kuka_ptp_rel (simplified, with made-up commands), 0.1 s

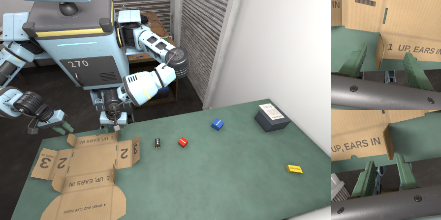R joints 73 44 -71 122 70 -86 72, 374 -132 96, 0 21 -98, 1 -98 -21, 35. L joints 104 37 -108 114 81 -60 79, 407 103 87, 1 -23 -97, 1 -97 23, 61. Torso joints 471. Base. Camera 867 305 701, -68 9 -73, 14 99 -1

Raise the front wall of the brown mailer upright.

R: PTP_REL {A1 0.46, A2 -1.81, A3 -2.00, A4 1.72, A5 -1.38, A6 -3.84, A7 3.57}
R: GRIP(2.7)
L: PTP_REL {A1 -0.34, A2 -3.27, A3 -0.44, A4 -5.30, A5 0.86, A6 -1.99, A7 -1.92}
L: GRIP(93.6)
